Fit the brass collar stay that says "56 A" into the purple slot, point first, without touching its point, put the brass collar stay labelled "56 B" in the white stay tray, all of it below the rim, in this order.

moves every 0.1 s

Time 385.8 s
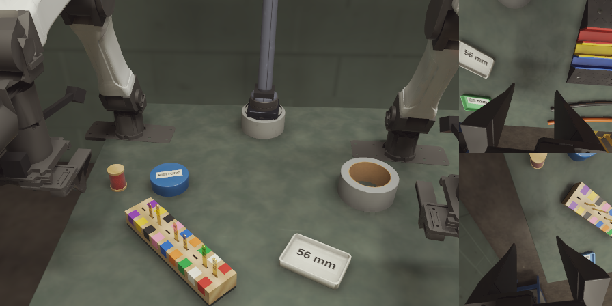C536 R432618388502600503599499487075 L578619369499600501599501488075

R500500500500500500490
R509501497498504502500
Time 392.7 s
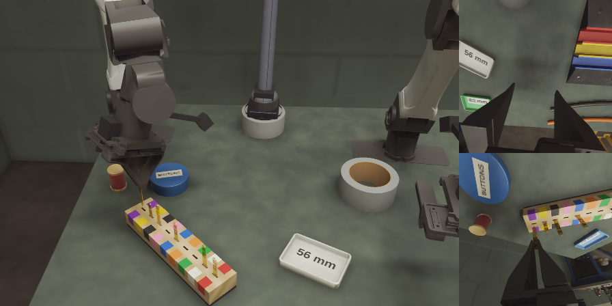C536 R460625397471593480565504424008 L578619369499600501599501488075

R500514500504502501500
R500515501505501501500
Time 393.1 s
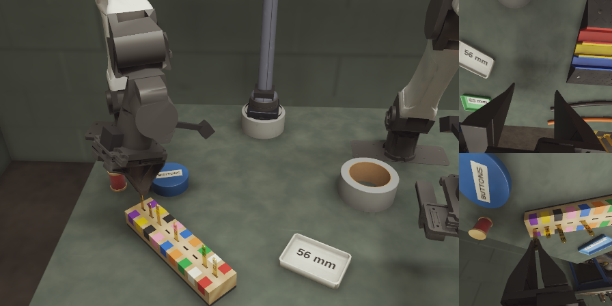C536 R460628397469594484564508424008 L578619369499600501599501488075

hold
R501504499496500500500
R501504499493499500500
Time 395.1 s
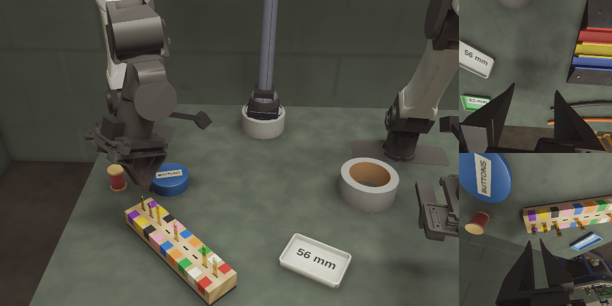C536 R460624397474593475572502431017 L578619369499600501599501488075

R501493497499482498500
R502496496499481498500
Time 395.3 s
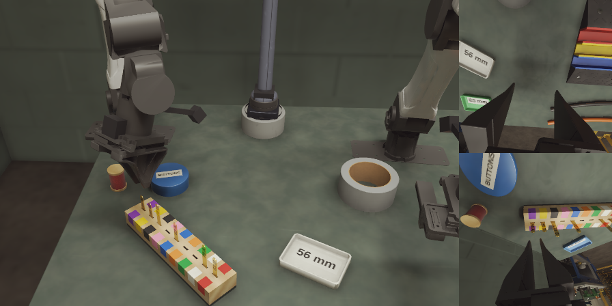C536 R461623396478593472581502441017 L578619369499600501599501488075

R501498497499481498500
R501498499499480499500
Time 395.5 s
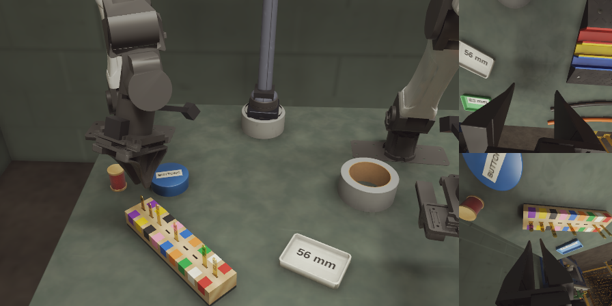C536 R461623395482594469588501452017 L578619369499600501599501488075

R501499499500480499500
R502499498500480498500
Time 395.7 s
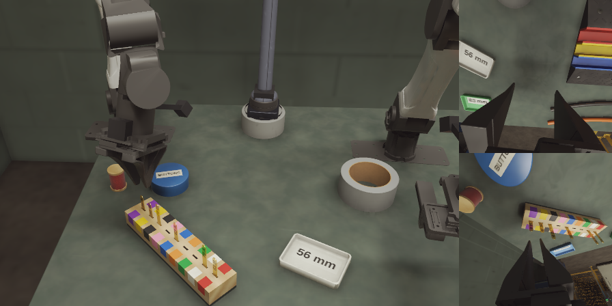C536 R461623395486594468594502465017 L578619369499600501599501488075

R502499497499481498500
R502498498499481498500
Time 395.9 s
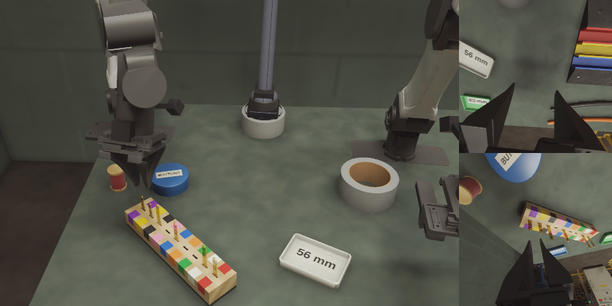C536 R462623395491594467597501477017 L578619369499600501599501488075

R502498498499480498500
R502498498499480498500
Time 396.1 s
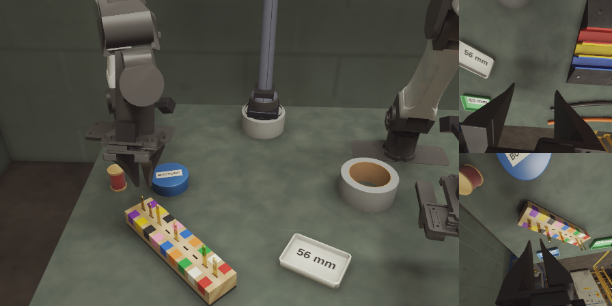C536 R462623395497594466600500491017 L578619369499600501599501488075

R502499497499481498503
R502500495499481498500
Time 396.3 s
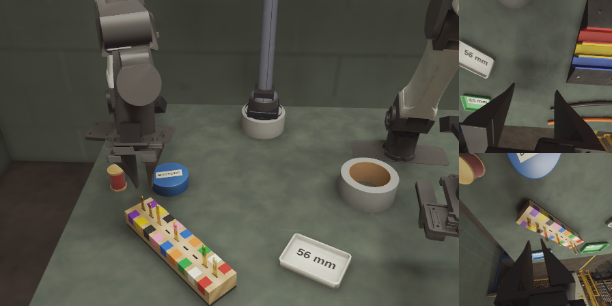C536 R462623394502594467600500503020 L578619369499600501599501488075

R502501494500480498500
R503501494500480499500
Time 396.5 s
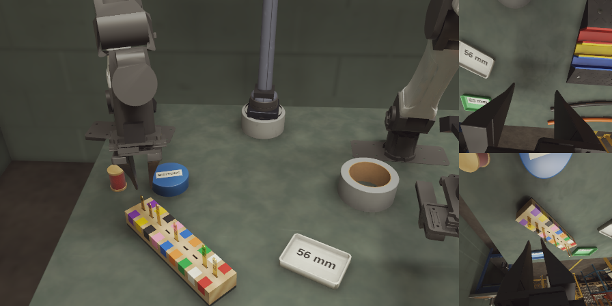C536 R462623394507594468599499517020 L578619369499600501599501488075

R503501493500480499500
R502500494500480498500
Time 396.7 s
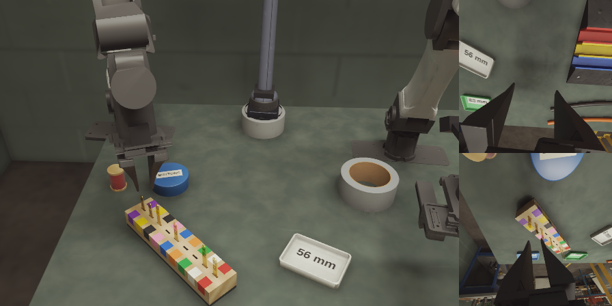C536 R463624393511595470595499530020 L578619369499600501599501488075

R502499497501481498500
R502499498501481498500
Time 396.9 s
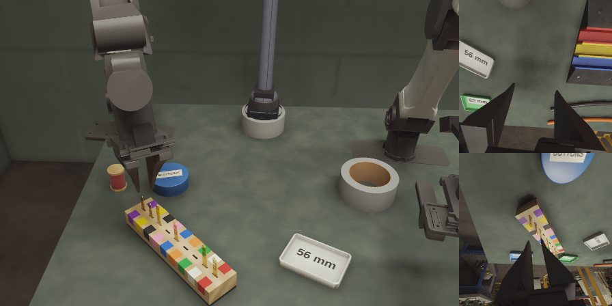C536 R463624394515595472591498542020 L578619369499600501599501488075

R502499497501481498500
R502499497501483498500
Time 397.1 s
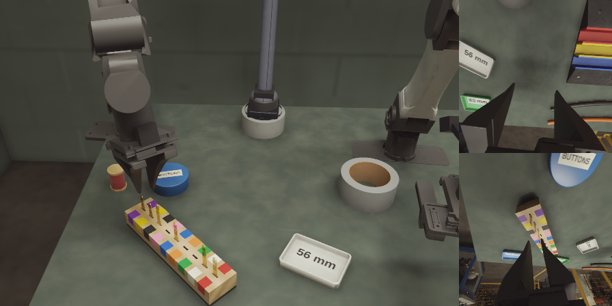C536 R463624393520595474584497553020 L578619369499600501599501488075

R502499497501485498500
R501499498501489499500
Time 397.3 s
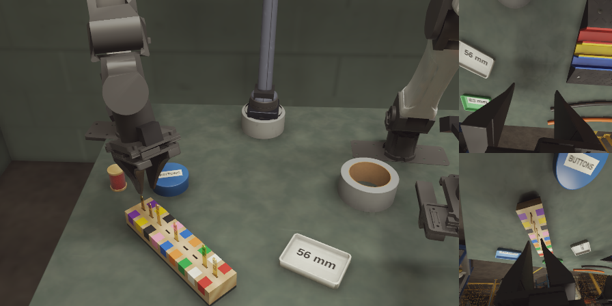C536 R464623393523594476579496561020 L578619369499600501599501488075

R501500498501492499500
hold
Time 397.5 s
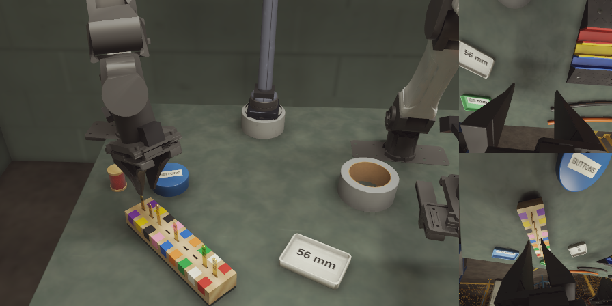C536 R464624393524594478576496564020 L578619369499600501599501488075

R500499499500498499500
R500499499
hold
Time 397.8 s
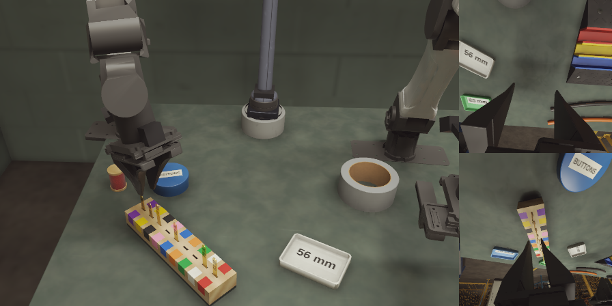C536 R464624393524594478576496565020 L578619369499600501599501488075

hold
R503508501
R506517502
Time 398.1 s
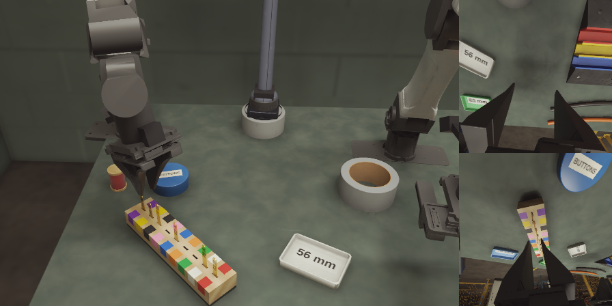C536 R464624392524594477576496565020 L578619369499600501599501488075

R505521502
R505518503
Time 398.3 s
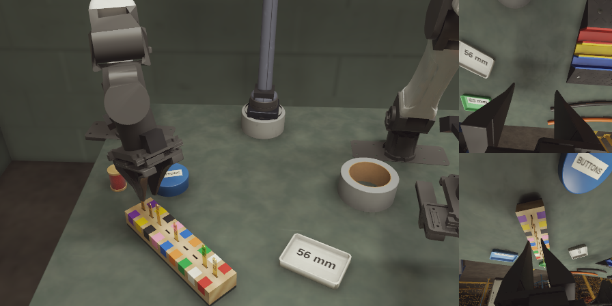C536 R465628393524594477576496565020 L578619369499600501599501488075

R503516502
R502515502502500499500
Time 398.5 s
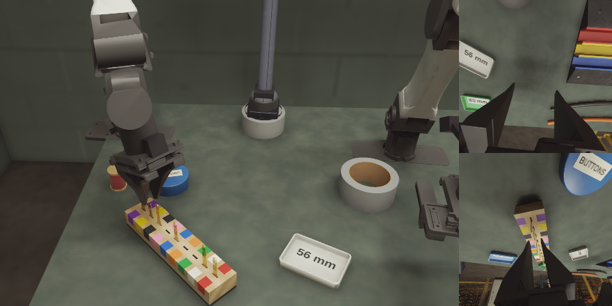C536 R465630393525594477576496565020 L578619369499600501599501488075

R502513502
R503510502
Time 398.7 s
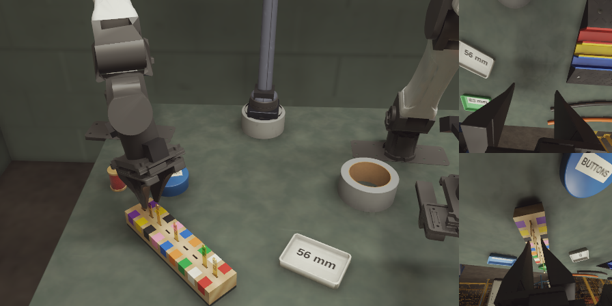C536 R465631393525594477576496565020 L578619369499600501599501488075

hold
hold
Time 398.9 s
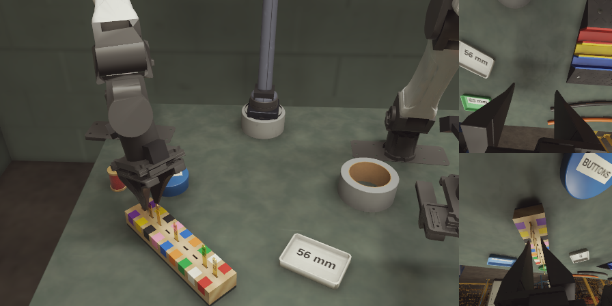C536 R465632393525594477576496565020 L578619369499600501599501488075

R502506501501500499480
hold
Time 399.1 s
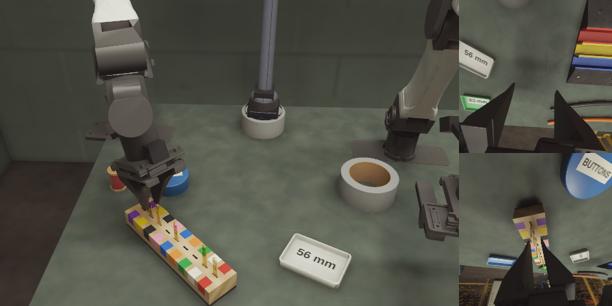C536 R465632393525594477576496565014 L578619369499600501599501488075

hold
hold
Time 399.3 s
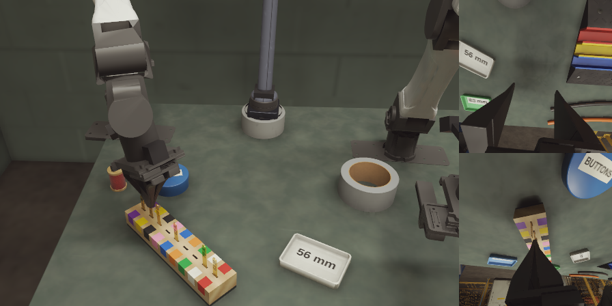C536 R465632393525594477576496565000 L578619369499600501599501488075

hold
hold
R501492501500500498500
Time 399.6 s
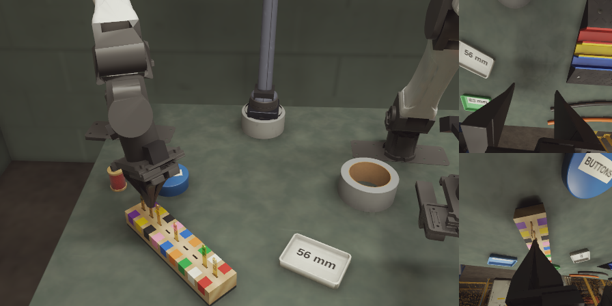C536 R465632392525594476576496565000 L578619369499600501599501488075

R500479499499499498500
R501470499
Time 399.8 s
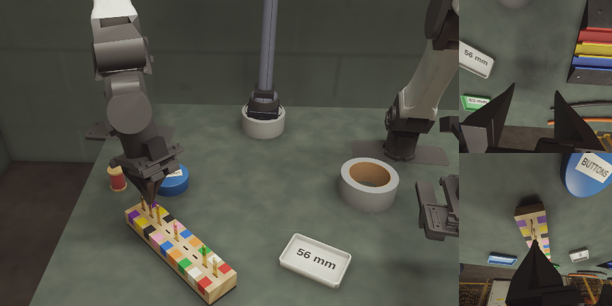C536 R464629392525594477575496565000 L578619369499600501599501488075

R503466500498501497500
R512467505499506493500
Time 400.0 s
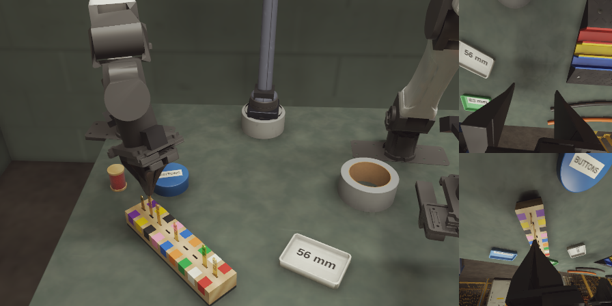C536 R465624393526594477576495565000 L578619369499600501599501488075

R522471510501511488500
R530481506502514486500
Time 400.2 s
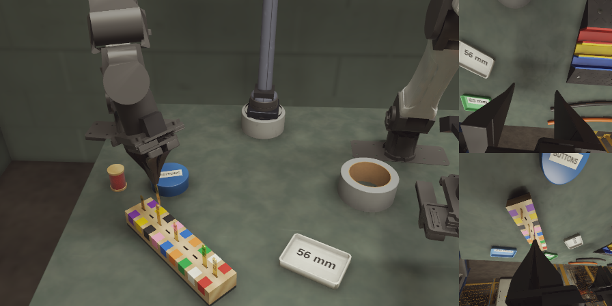C536 R469620395531592476581488557000 L578619369499600501599501488075

R535491499503514486500
R537499492503514486500
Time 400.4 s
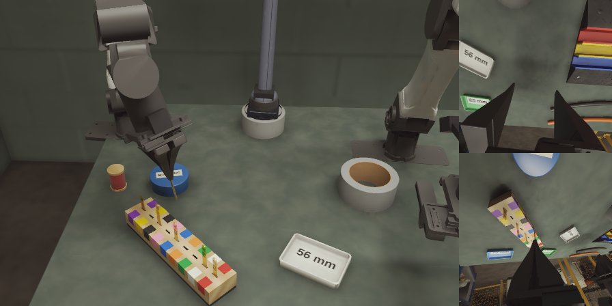C536 R476619395536590475585479548000 L578619369499600501599501488075

R537504490504514486500
R537507488504514486500
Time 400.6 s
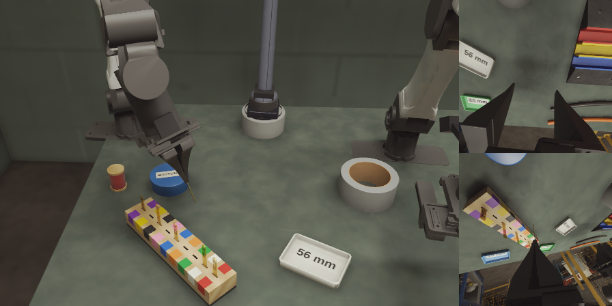C536 R483619392542587472587470539000 L578619369499600501599501488075

R537508489504514487500
R537509489504514487500
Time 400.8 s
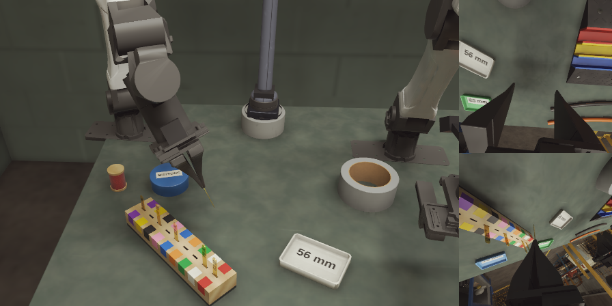C536 R489619390546583469588462530000 L578619369499600501599501488075

R537510489505514487500
R535511487504515487500
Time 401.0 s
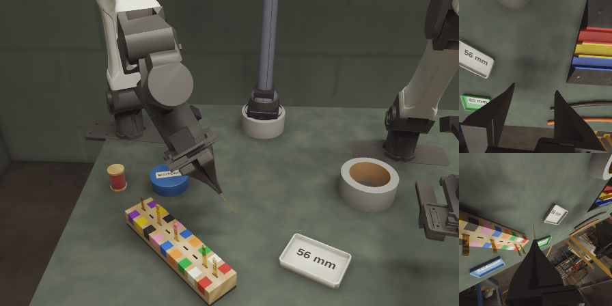C536 R496620387550580466586454520000 L578619369499600501599501488075

R535512486503516488500
R535513487503515488500
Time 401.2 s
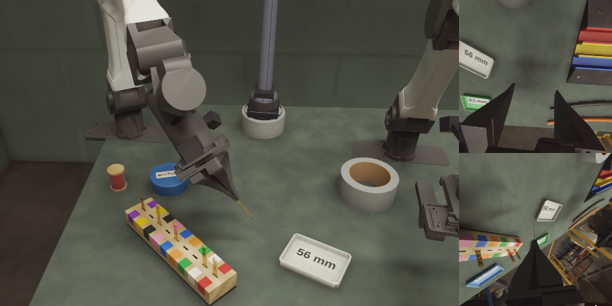C536 R503622384553576462584446510000 L578619369499600501599501488075

R536515487503515488500
R535517487504515488500
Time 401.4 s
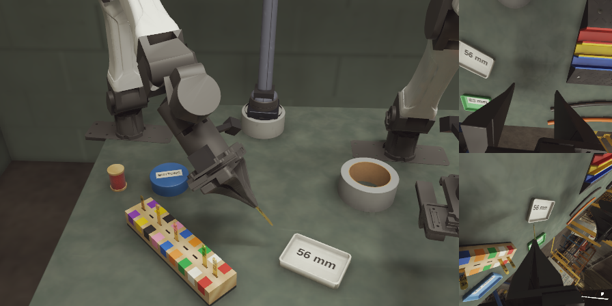C536 R510623381556571457579439500000 L578619369499600501599501488075

R535519487504515488500
R535521487503515488500
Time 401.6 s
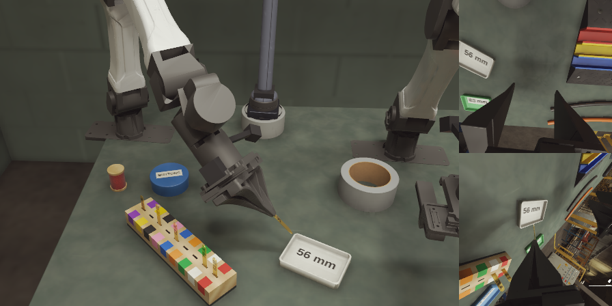C536 R517626379558567453573432491000 L578619369499600501599501488075

R534522488503515488500
R530520490503513489500
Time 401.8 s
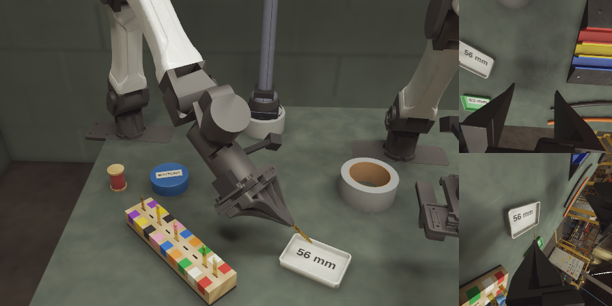C536 R524629376558563449565426483000 L578619369499600501599501488075

R524518492502511491500
R518515494502509494500
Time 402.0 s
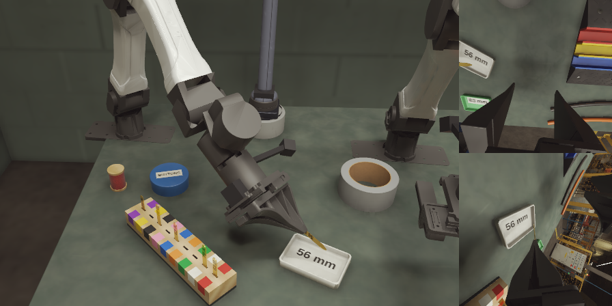C536 R528630374559560445559422479000 L578619369499600501599501488075

R512513497502506496500
R506511499
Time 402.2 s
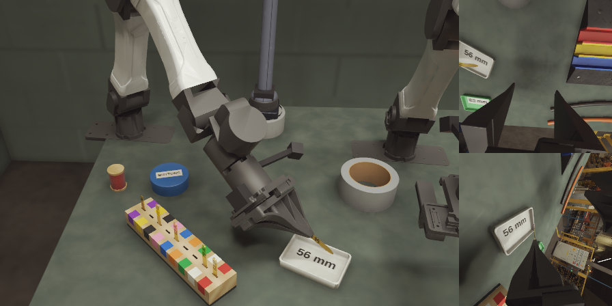C536 R530632374559559444556421476000 L578619369499600501599501488075

R503508500
hold
hold
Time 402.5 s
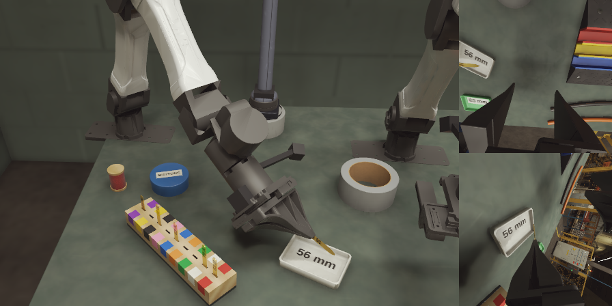C536 R530632374559559444556421476000 L578619369499600501599501488075

R503516501501500500500
R506524501501499499500
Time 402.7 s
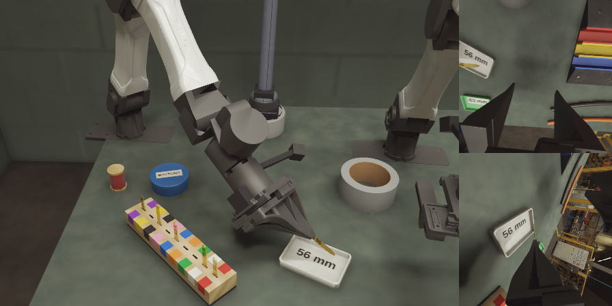C536 R531633374559558444556421476000 L578619369499600501599501488075

R505525502
R502519503
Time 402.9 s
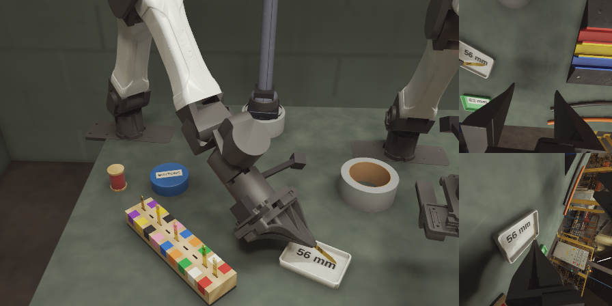C536 R532637374559558445556421476000 L578619369499600501599501488075

R501512503
hold
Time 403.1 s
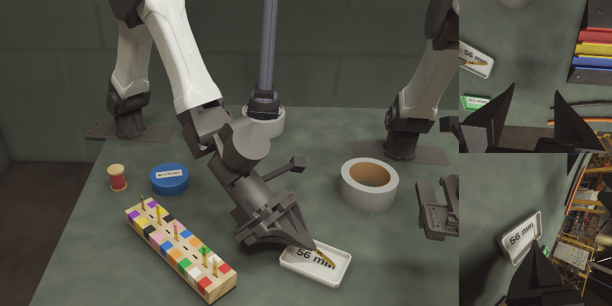C536 R532638374560558444556420477000 L578619369499600501599501488075

hold
R501508503502499500522
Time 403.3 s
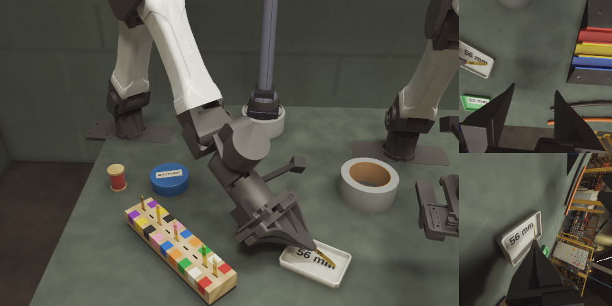C536 R532638374560558444556420477000 L578619369499600501599501488075

hold
hold
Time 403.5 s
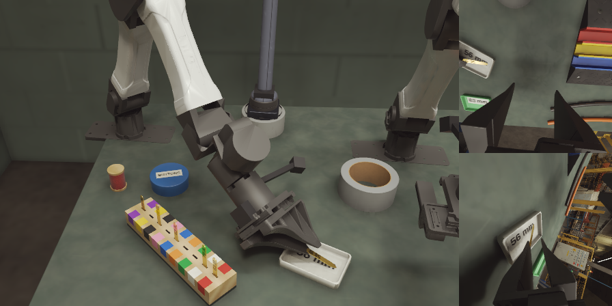C536 R532639374560558445556420476022 L578619369499600501599501488075

hold
R500505502501500499500
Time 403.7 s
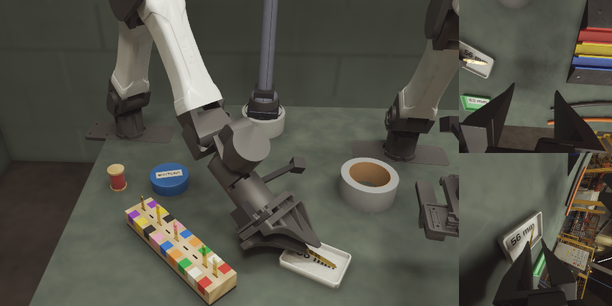C536 R532639374560558445556420476022 L578619369499600501599501488075

R495500501499500499500
R491496501498500499500
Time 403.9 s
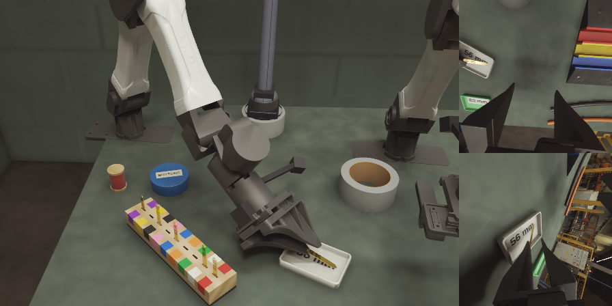C536 R531639373560557444555420477022 L578619369499600501599501488075

R487496503
R486493502
